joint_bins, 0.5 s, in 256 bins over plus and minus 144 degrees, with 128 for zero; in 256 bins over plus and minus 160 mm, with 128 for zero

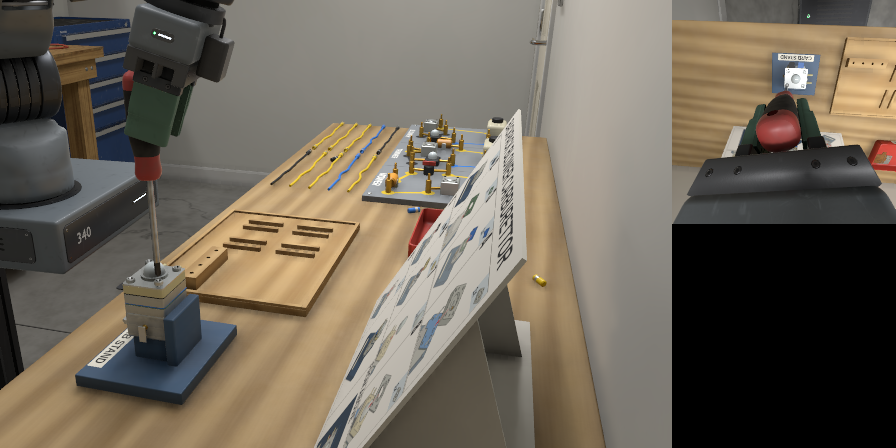R joints 33 27 79 -12 88 140, 430 -286 1091, -31 -5 -95, -16 99 0, 32. Torso joints 504. Base. Camera 707 -832 1221, -18 92 -36, 98 20 1

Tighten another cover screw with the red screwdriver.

126 116 145 122 108 79 0 128 128 128 128
